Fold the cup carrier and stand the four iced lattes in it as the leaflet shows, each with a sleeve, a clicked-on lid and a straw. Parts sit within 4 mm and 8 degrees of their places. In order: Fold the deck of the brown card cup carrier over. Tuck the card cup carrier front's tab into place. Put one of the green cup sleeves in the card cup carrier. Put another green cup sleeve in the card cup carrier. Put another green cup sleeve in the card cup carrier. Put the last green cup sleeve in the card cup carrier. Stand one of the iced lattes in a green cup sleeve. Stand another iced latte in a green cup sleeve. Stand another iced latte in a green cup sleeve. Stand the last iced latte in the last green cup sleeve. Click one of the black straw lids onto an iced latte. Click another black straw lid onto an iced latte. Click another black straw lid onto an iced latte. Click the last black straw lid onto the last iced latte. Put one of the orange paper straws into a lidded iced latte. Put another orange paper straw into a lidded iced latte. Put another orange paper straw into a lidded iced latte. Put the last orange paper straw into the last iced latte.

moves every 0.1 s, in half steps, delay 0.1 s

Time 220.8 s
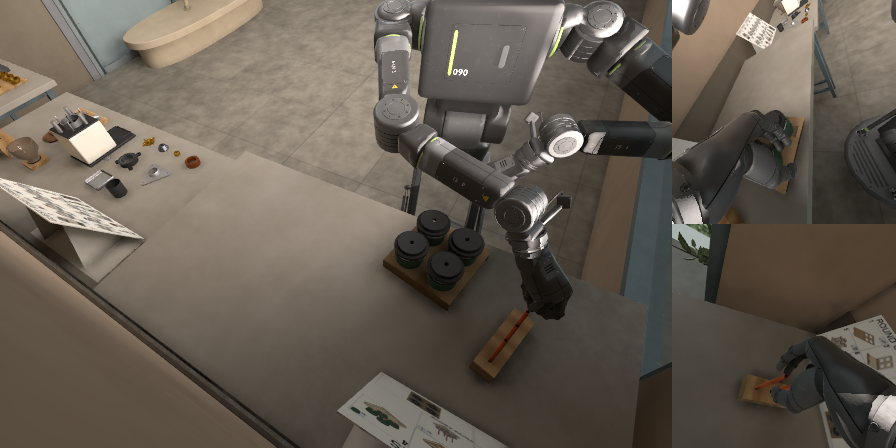C551 R589672333500600500548500412026t515527624i523567626m506567625r490540566l479539560e524616412 L583674408500600501600500497026t515473625i524433625m506432625r490460566l478461559e684626399

Rt500504500m500496500
Rt500504500i500496500m500496500
Rt500503500i500497500m500496500
Rt500503500i500497500m500496500
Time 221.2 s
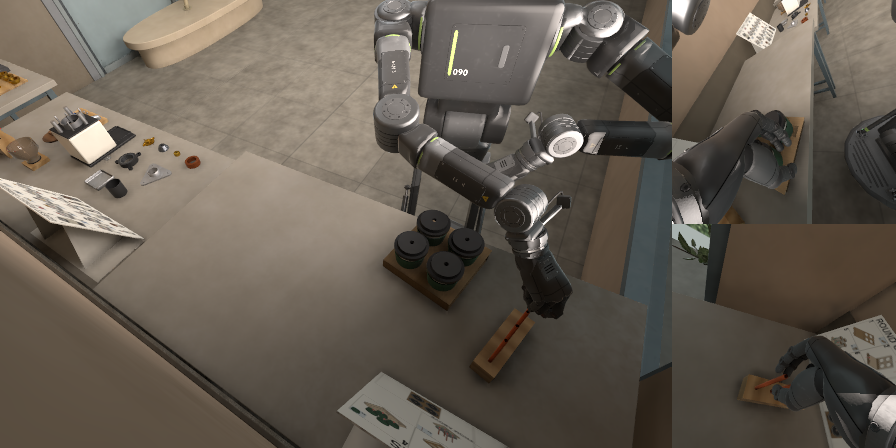C551 R589672333500600500548500412017t515531624i523561625m506563625r490540566l479539560e524616412 L583674407500600501600500497026t515473625i524433625m506432625r490460566l478461559e684626399

Rt500503500i500496500m500495500
Rt500504500i500496500m500495500
Ri500496500m500495500
Rt500504500i500496500m500495500
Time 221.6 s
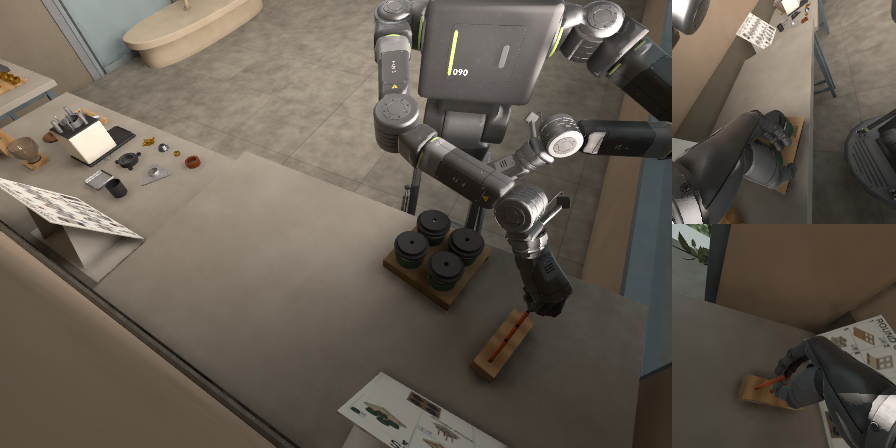C551 R589672333500600500548500412008t515534624i524557625m506557625r490540566l479539560e524616412 L583674407500600501600500497026t515473625i524433625m506432625r490460566l478461559e684626399

Rt500504500i500496500m500495500
Rt500504500i500496500m500496500
Rt500501500i500500499m500500499
Rr500500499l500500499
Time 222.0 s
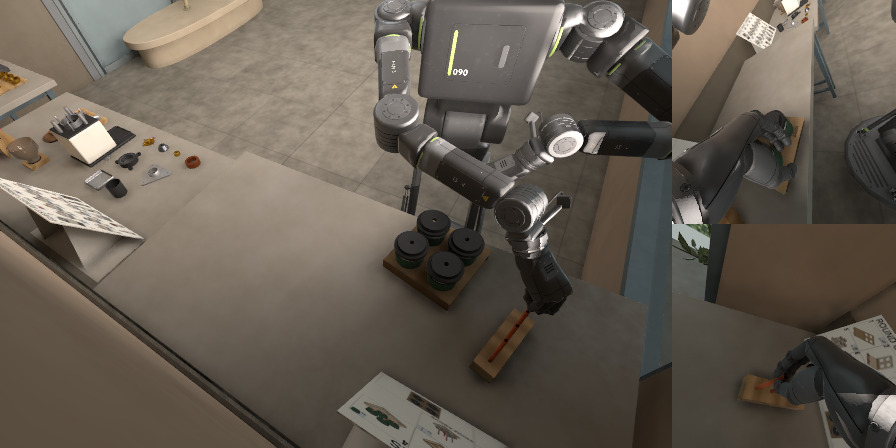C551 R589672333500600500548500412000t515537625i524553625m506552626r490540566l479539560e524616412 L583674408500600501600500497026t515473625i524433625m506432625r490460566l478461559e684626399

R498494502i500501500r500500498
R498472502t500502499i500499500m500499500l500500498e497480497
R498442502
R498410502m500498500
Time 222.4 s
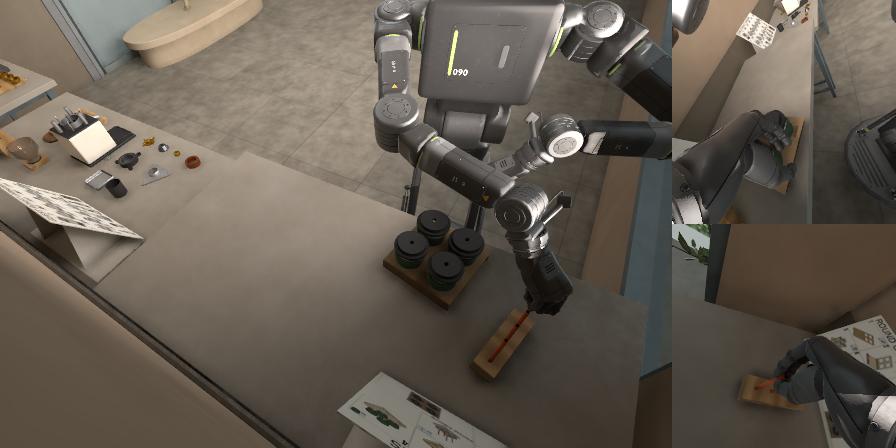C551 R589671333500600500548500412001t515538624i524554625m506553625r490540565l478539559e524615412 L583674407500600501600500497026t515473625i524433625m506432625r490460566l478461559e684626399

R497392505 L498494502
R492392510 L498478492
R483404516e475446499 L499460478
R463434535 L498450445
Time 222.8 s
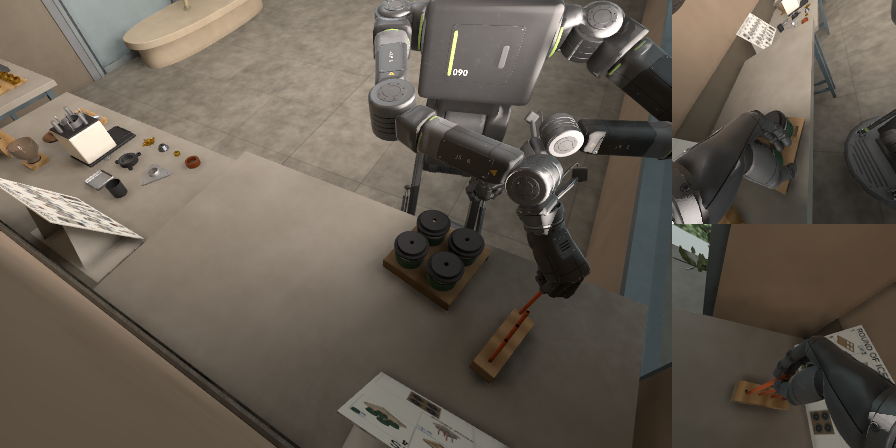C551 R589653333500600500548500412000t515538624i524554625m506552625r490540564l478539558e521606410 L583672407500600501600500497026t515473625i524433625m506432625r490460566l478461559e684626398

R440464554t500501500 L496452419
R419488571 L497462400
R410494577500500500500 L496472397498500500500
R407498582 L499482392
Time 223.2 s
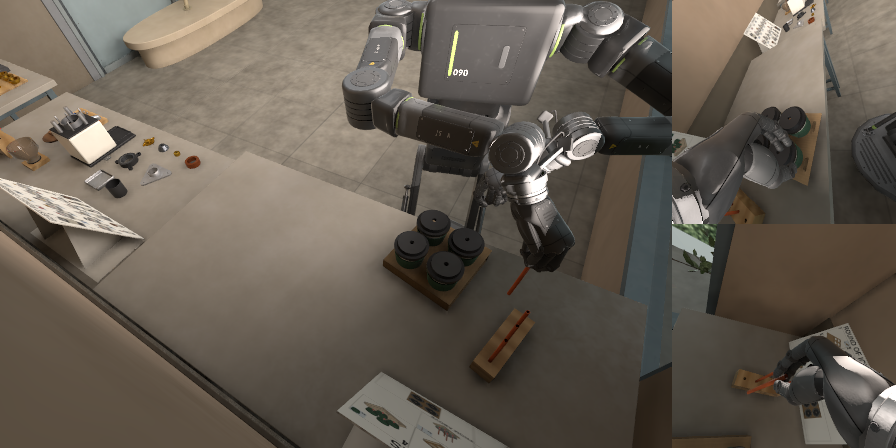C551 R579644342500600500548499412001t515537624i524554625m506552625r490540564l478539558e506601413 L583664393500600501600500497026t515473625i524433625m506432625r490460566l478461559e684620396

R410500583e393500554 L500488389
R410500585e399500561 L500492389
R408500584e402502569 L500492387
R408500584e406502576 L498496390
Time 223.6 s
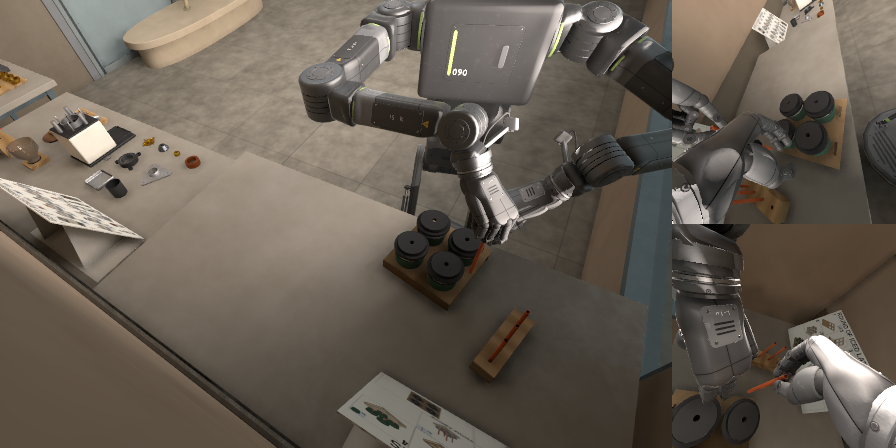C551 R561643357500600499548499412001t515537624i524554625m506552625r490540564l478539558e484601424 L583661371500600501600500497026t515473625i524433625m506432625r490460566l478461559e680618393

R407502582 L498498390
R411500581 L498498390e445496471
R418498575 L498494390
R432498562 L501498393
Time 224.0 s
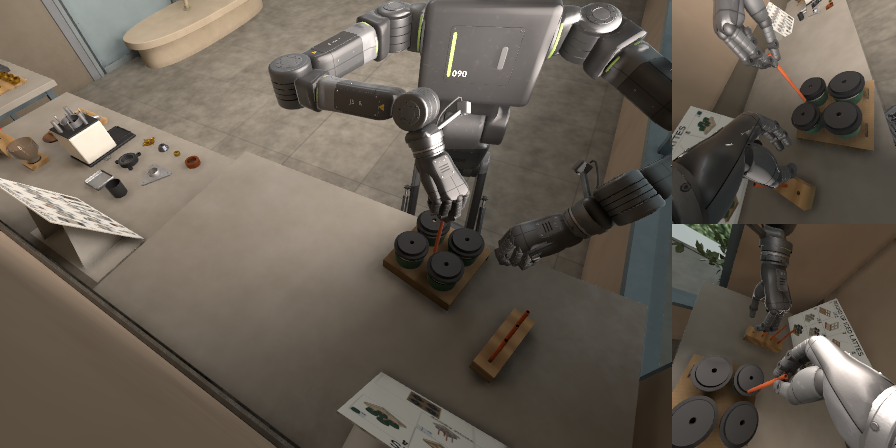C551 R544644373500600499548499412001t515537624i524554625m506552625r490540564l478539558e467601439 L583661349500600501600500497026t515473625i524433625m506432625r490460566l478461559e671619388

R453500545 L501500402
R477498524 L501500422
R492498510 L502498444
L502498471
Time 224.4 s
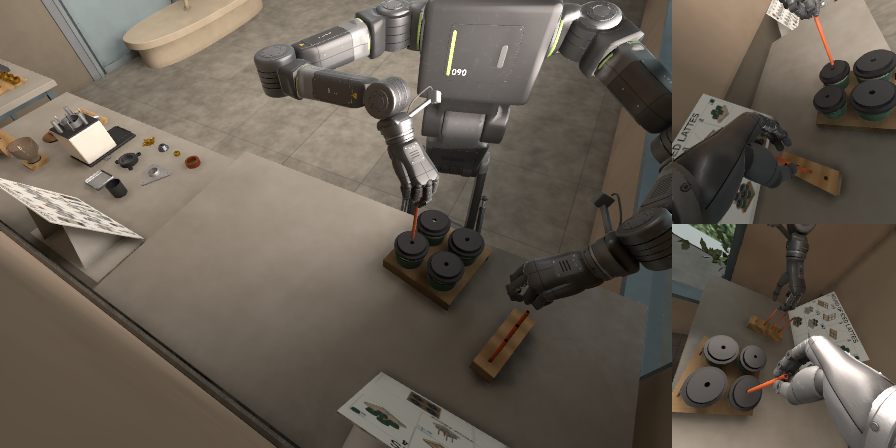C551 R534644382500600499548499412001t515537624i524554625m506552625r490540564l478539558e459601451 L582661330500600501600500497026t515473625i524433625m506432625r490460566l478461559e658617383

hold
hold
hold
hold
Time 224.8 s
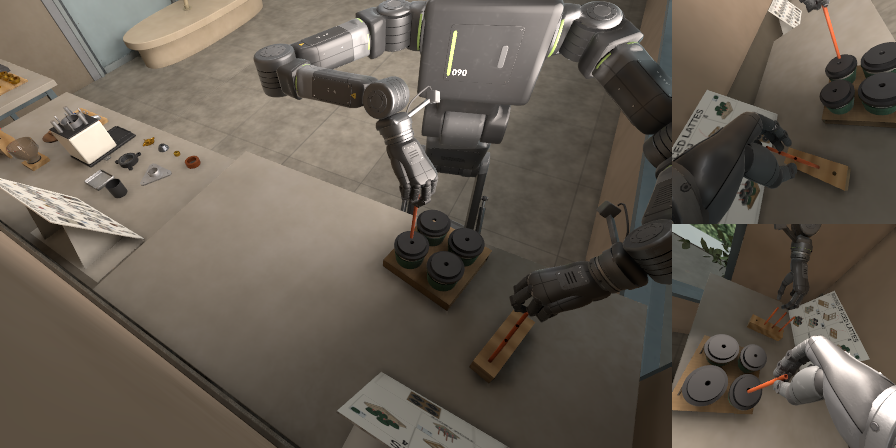C551 R534644382500600500548500412001t515537624i524554625m506552625r490540564l478539558e459601451 L582661326500600500600500497026t515473625i524433625m506432625r490460566l478461559e654617382

hold
R502508500498500500500 L502516500
R504514499496500499500 L503532497498500500500
R504512499496500499500 L504546499
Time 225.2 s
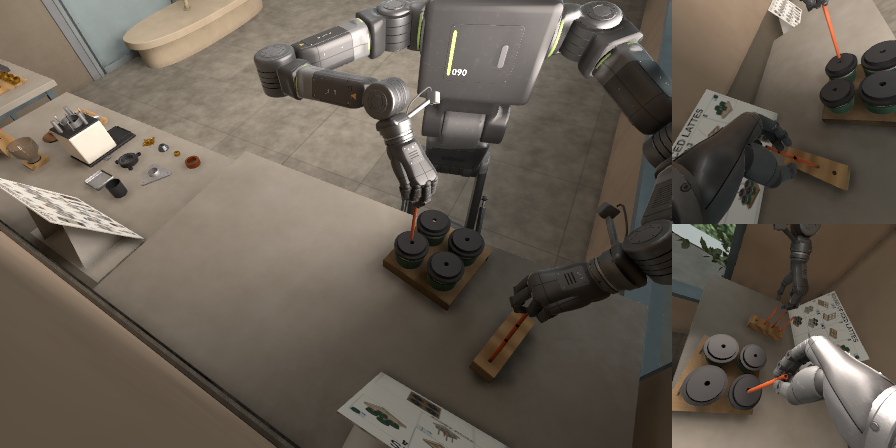C551 R534645382500600499548499412001t515537624i524554625m506552625r490540564l478539558e459602451 L583663325500600500600500497026t515473625i524433625m506432625r490460566l478461559e654617382

L500544500
L498538502
L500528502
L502514502
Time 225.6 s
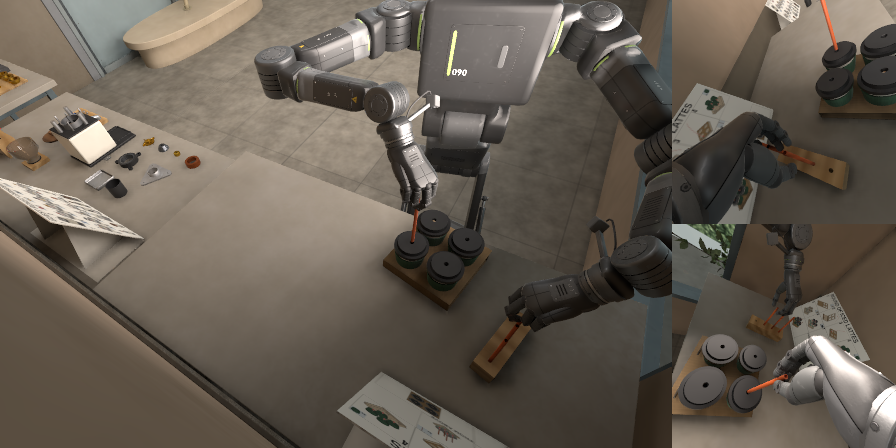C551 R534646381501600498548498412001t515537624i524554625m506552625r490540564l478539558e459603451 L583671325500600499600500497026t515473625i524433625m506432625r490460566l478461559e653621383

hold
hold
Lt500496499i500502500m500502500
Lt500494499i500504500m500504500
Lt500494500i500504500
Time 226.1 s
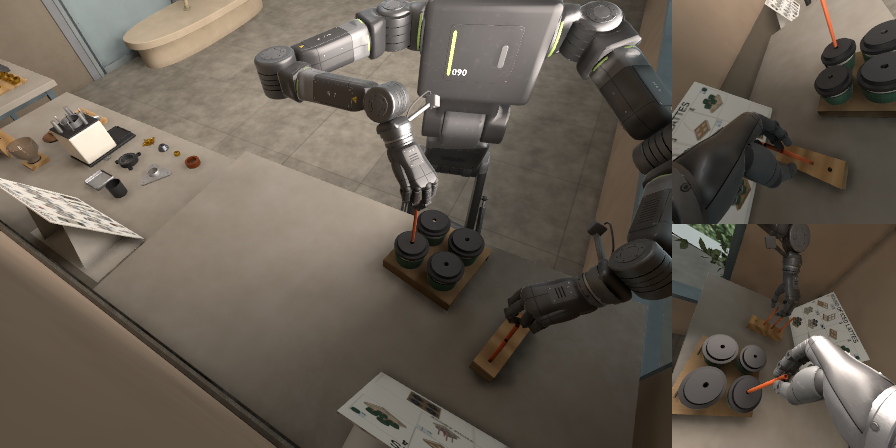C551 R534646381501600498548498412001t515537624i524554625m506552625r490540564l478539558e459603451 L583673325500600499600500497023t515472624i524434625m506433625r490460566l478461559e653622383

Li500504500m500504500
Lt500497500i500504500m500504500
Lt500496500i500504500m500504500
Lt500496500i500505500m500504500
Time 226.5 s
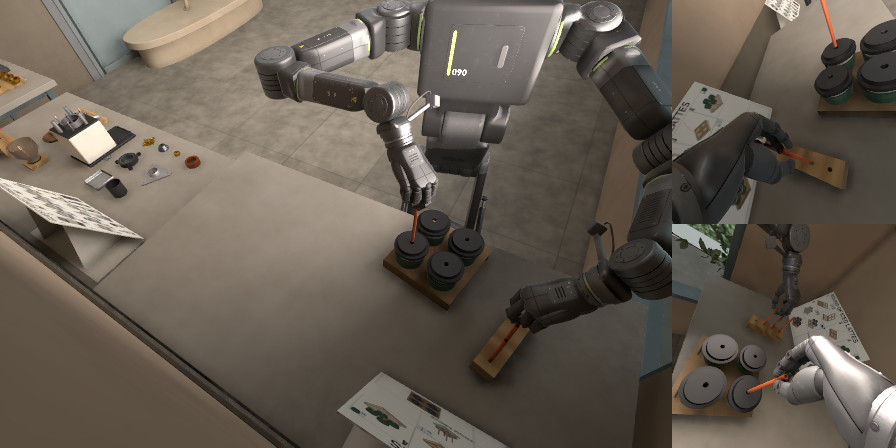C551 R534646381501600498548498412001t515537624i524554625m506552625r490540564l478539558e459603451 L583673325500600499600500497013t515467624i524439625m506438625r490460566l478461559e653622383

Lt500496500i500505500m500504500
Lt500496500i500505500m500504500
Lt500496500i500505500m500504500
Lt500496500i500505500m500504500
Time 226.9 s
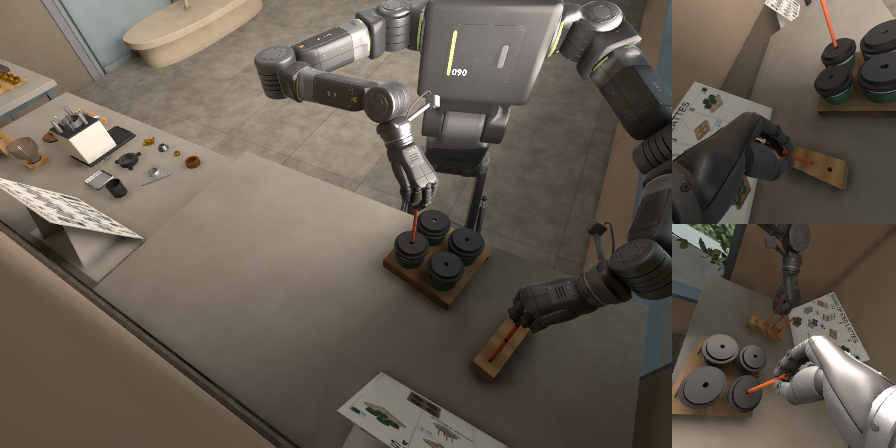C551 R534646381501600498548498412001t515537624i524554625m506552625r490540564l478539558e459603451 L583673325500600499600500497003t515462624i524445625m506443625r490460566l478461559e653622383

Li500505500m500504500
Lt500498499i500501499m500500499
Lm500500499r500500499
L500496502l501500499
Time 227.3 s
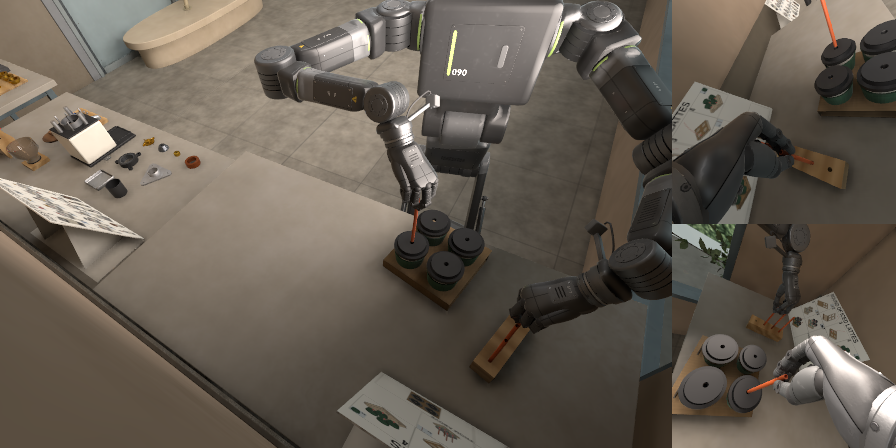C551 R534646381501600498548498412001t515537624i524554625m506552625r490540564l478539558e459603451 L583673325500600499600500497000t515461625i524448626m506445625r490460566l478461559e653622383

L500482502e501486496
L498464502r500500499
L500446502l500500499
L501438504
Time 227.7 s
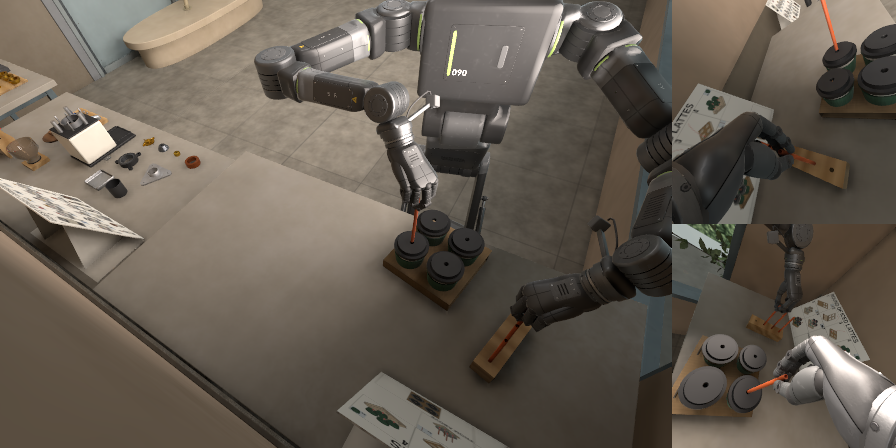C551 R534646381501600498548498412001t515537624i524554625m506552625r490540564l478539558e459603451 L583669325500600499600500497000t515460624i524447625m506444625r490460565l479461558e654620382

L501446504
L500458502
R500500502 L500478502
hold
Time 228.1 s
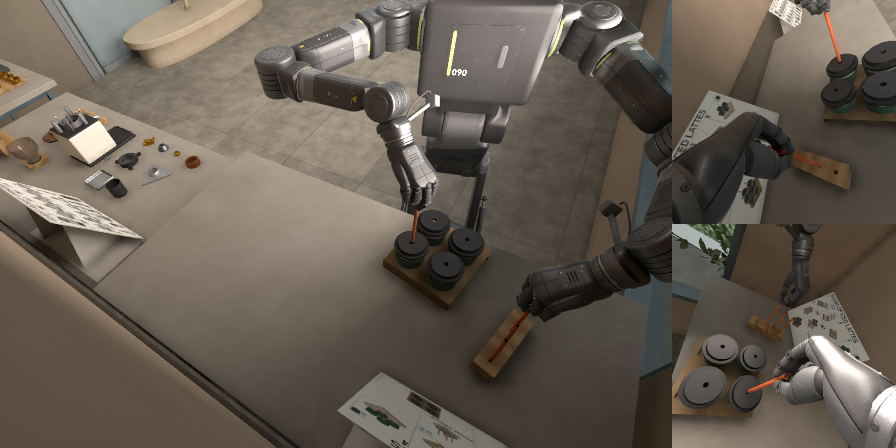C551 R534646381501600498548498412001t515537624i524554625m506552625r490540564l478539558e459603451 L583659325500600499600500497000t515460624i524447625m506444625r490460564l479461558e655616382

hold
hold
R500504502
R500508502
R498514502
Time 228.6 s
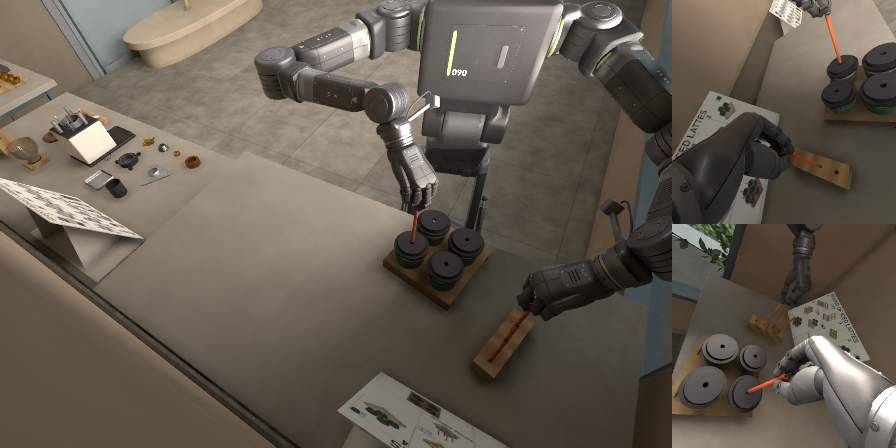C551 R534646381501600498548498412001t515537624i524554625m506552625r490540564l478539558e459603451 L583659325500600499600500497000t515460624i524447625m506444625r490460564l479461558e655616382

R498512502
R500508502
hold
hold
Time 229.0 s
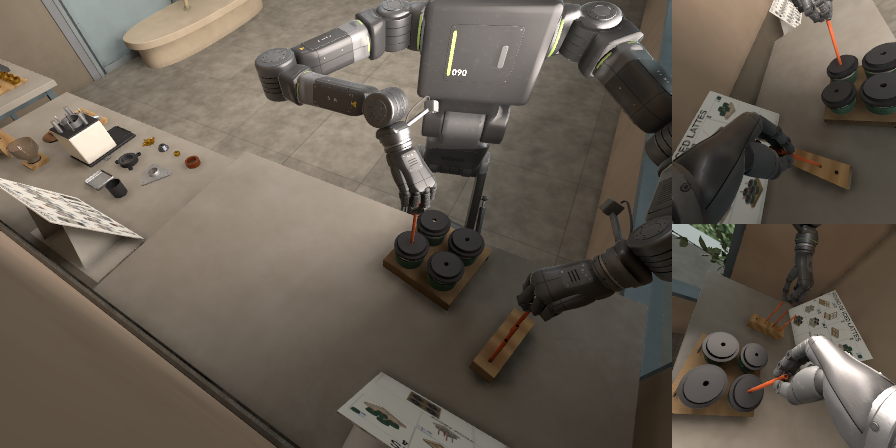C551 R534649381501600498548498412001t515537624i524554625m506552625r490540564l478539558e459604452 L583659325500600499600500497000t515460624i524447625m506444625r490460564l479461558e655616382

hold
R500518502 L496474509500494500500
R500538502 L488452519500486500500
R501562504 L470438539500478500500
R501574504498500500500 L452442562500474500500e525474503
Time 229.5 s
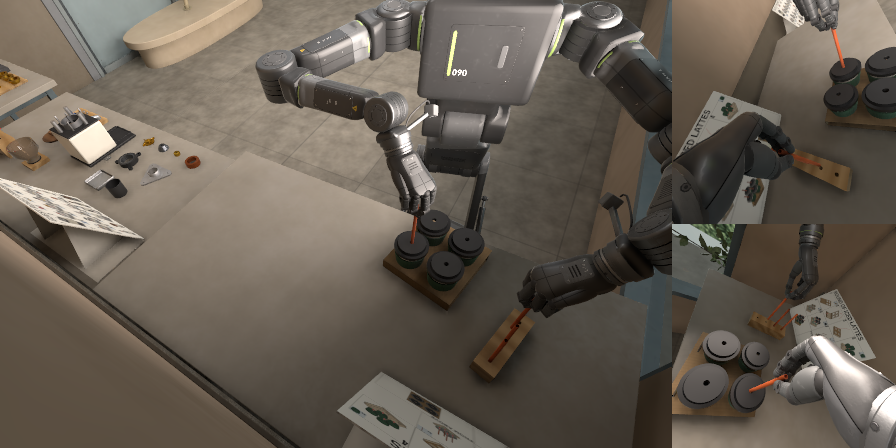C551 R534652381501600498548498412001t515537624i524554625m506552625r490540564l478539558e459606452 L582655326500600499600500501000t515460624i524447625m506444625r490460564l479461558e656614382

R500580502 L438452579500468500500e521474502
R498572502 L433464588502466500500
R498556502 L430478591502464500500
R500538502e504514499 L430484589502464502500
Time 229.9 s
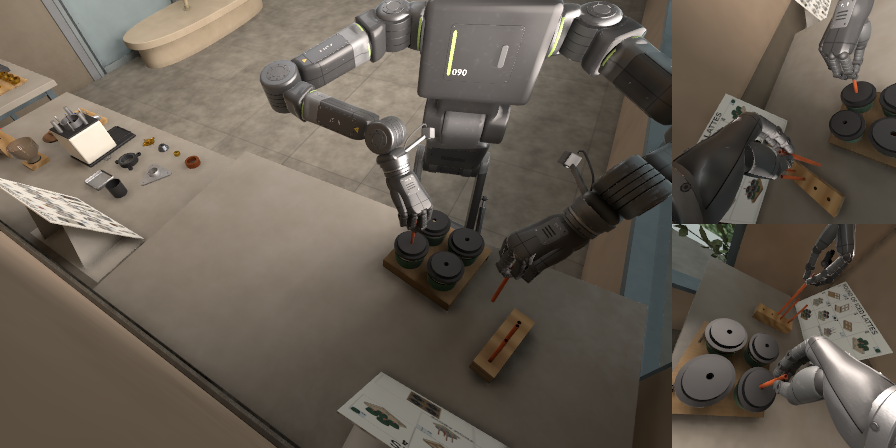C551 R534667381500600497548497412001t515537624i524554625m506552625r490540564l478539558e460614452 L571646340501600499598499521000t515460624i524447625m506444625r490460564l479461558e661610382

R502518502t500501500 L431490587500468502500
Rt500499500i500501500m500501500 L438492581500472502500
Rt500498500i500502500m500502500 L451494566502478500500
Rt500497500i500503500m500503500 L465496547502484500500
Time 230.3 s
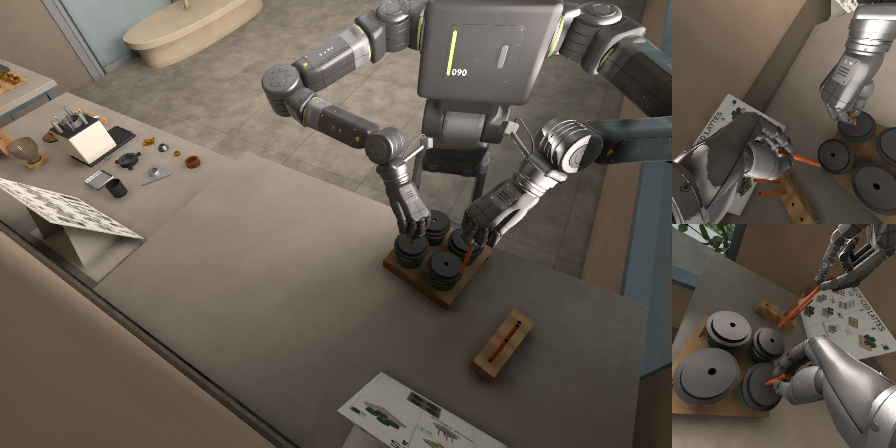C551 R534672381500600497548497412001t515537625i524554625m506552625r490540564l478539558e460616452 L558644356500600500591500541000t515460624i524447625m506444625r490460564l479461558e656608381

Rt500497500i500503500m500503500 L481498525
Rt500494500i500506500m500508500
Rt500493500i500509500m500511500r500500501l500500501 L502498502
R502494502t500495500
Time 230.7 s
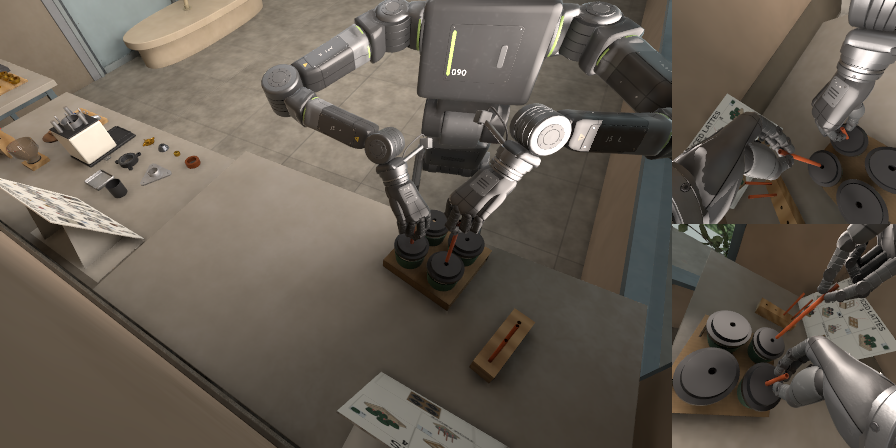C551 R534673381500600497548497412009t515533625i524557625m506556625r490540564l478539558e460616452 L553644362501600500588499548000t515460624i524447625m506444625r490460564l479461558e652607380

R500476502l501500502
R500454502r500500501
R495442503
R485442507
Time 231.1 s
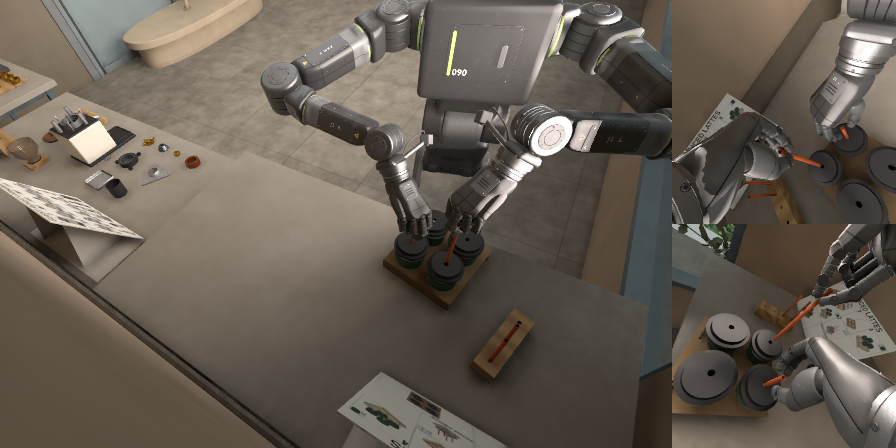C551 R534669381500600497548497412022t515529624i524565625m506566625r490540565l479539559e460614453 L553644362500600500588499548000t515460624i524447625m506444625r490460564l479461558e652607380

R460454513502500502500
R437466520
R421480523504500499500
R418488526504500499500
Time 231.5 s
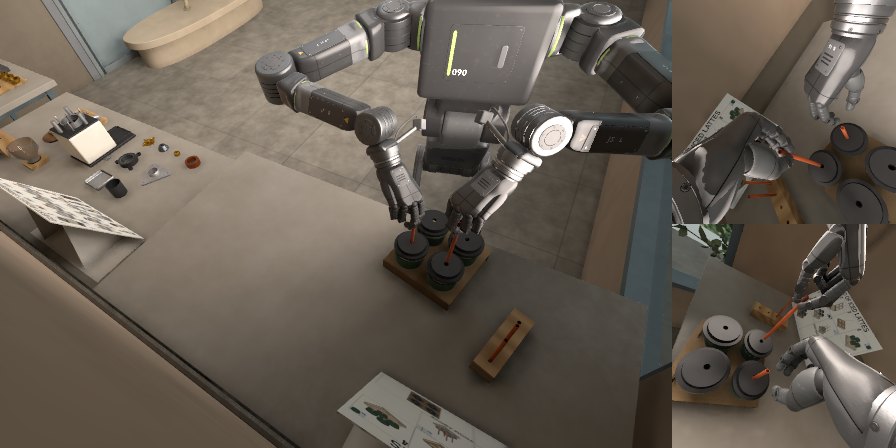C551 R527660383500600498548498412022t515528625i524565625m506566625r490540566l479539560e456609458 L553644362500600501588499548000t515460624i524447625m506444625r490460564l479461558e652607380

R429494522
R452494515e486488540
R475496508e494492520
Re499494504
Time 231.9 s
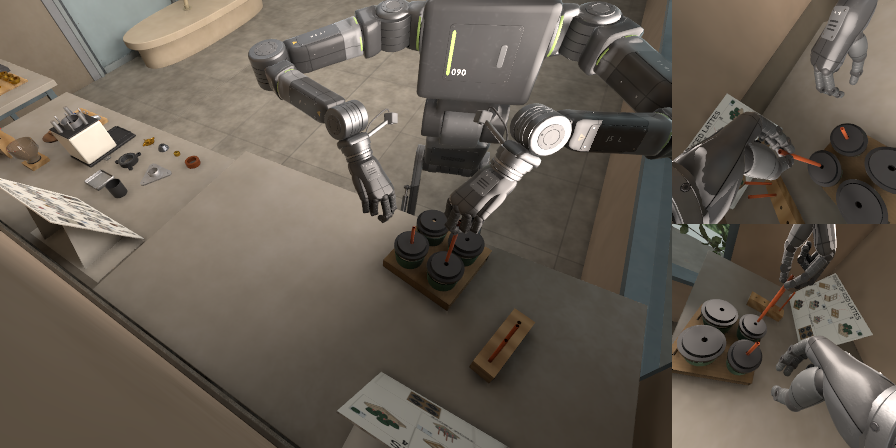C551 R513658388500600499548499412022t515528625i524565625m506566625r490540566l479539560e452606470 L553644363501600500588499548000t515460624i524447625m506444625r490460564l479461558e652607380

hold
hold
hold
hold
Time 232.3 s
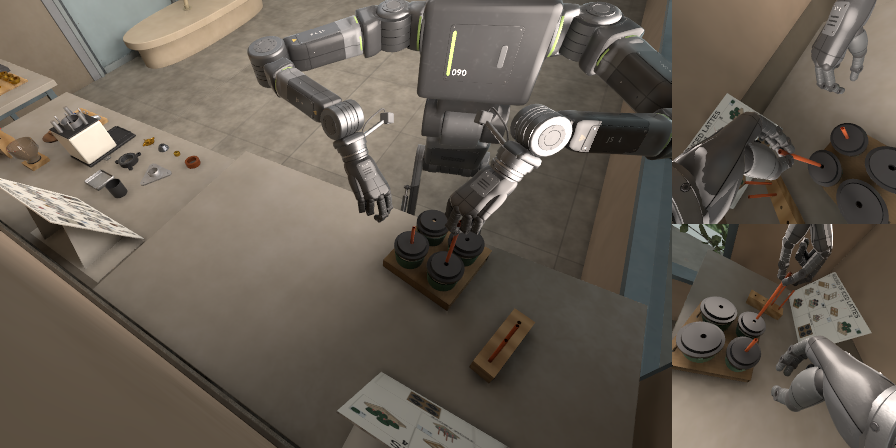C551 R512658388500600500548499412022t515528625i524565625m506566625r490540566l479539560e451606470 L553644362500600501588499548000t515460624i524447625m506444625r490460564l479461558e652607380

hold
hold
hold
R504498501 L504498501
hold
R504498501
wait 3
L502506502
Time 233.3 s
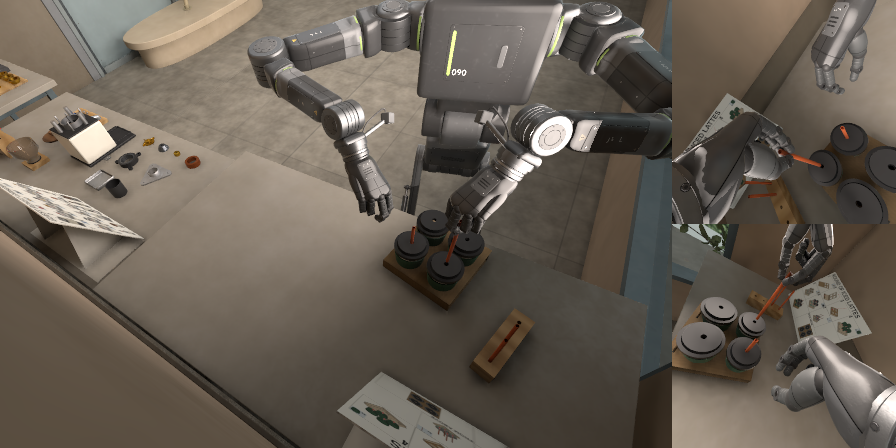C551 R512658388500600500548499412022t515528625i524565625m506566625r490540566l479539560e451606470 L553644362500600501588499548000t515460624i524447625m506444625r490460564l479461558e652607380

L503514503
L503518503
L503516503
L503516503
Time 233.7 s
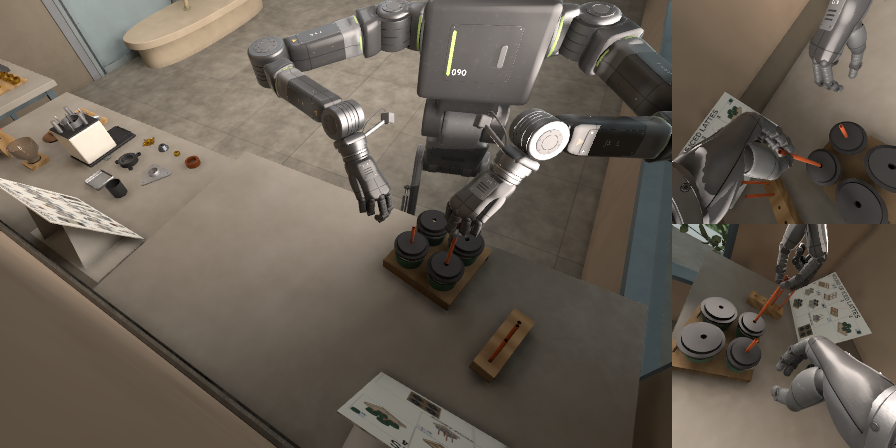C551 R512658388500600500548499412022t515528625i524565625m506566625r490540566l479539560e451606470 L553647363501600501588499548000t515460624i524447625m506444625r490460564l479461558e652609380

L503514503
L502508502
hold
hold
